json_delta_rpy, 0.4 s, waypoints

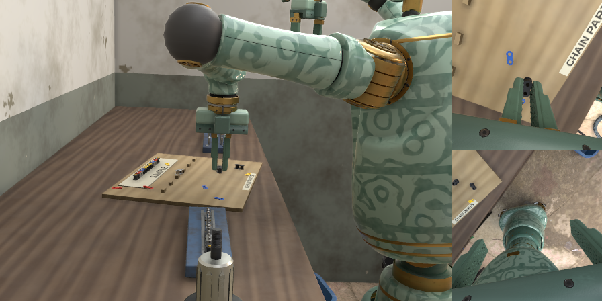R 395 -118 1171, 0 0 -100, 0 -100 0, 110. L 397 237 920, 1 -1 -100, -79 -61 0, 11. Camera -229 1091 1205, 57 -79 -23, -81 -59 5

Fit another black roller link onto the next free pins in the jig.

{"right": {"position": {"x": -0.2, "y": 0.2, "z": 0.1}, "rotation": {"roll": -0.1, "pitch": 0.0, "yaw": 0.0}}, "left": {"position": {"x": -80.8, "y": 127.1, "z": -1.3}, "rotation": {"roll": 0.6, "pitch": 0.3, "yaw": 0.5}, "grip": 0.07}}
